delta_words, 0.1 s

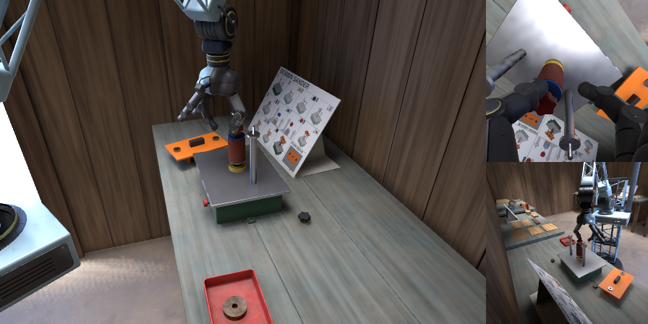R -65 418 897, 0 100 0, -85 0 52, 40, tips 0 -38 176, 30 121 161, 0 25 176, -30 117 163. Camera 663, 0 52 86, 100 1 0

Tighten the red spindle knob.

R left 14 down 1 away 22 tipaway 0 open 3t500502500i500504496m500509503r500506495
